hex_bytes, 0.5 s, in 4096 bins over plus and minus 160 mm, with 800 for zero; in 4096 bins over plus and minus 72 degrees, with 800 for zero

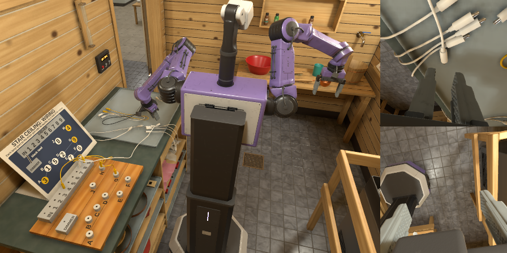R 677 662 1119, 0 100 0, 97 0 -24, 94. L -206 938 1288, 25 93 26, -70 -1 71, 24. Base. Camera 1023, 0 62 79, 100 -1 0

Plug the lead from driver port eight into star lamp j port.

80080080080080080000082B7F69037AD79E75FCC0800800800
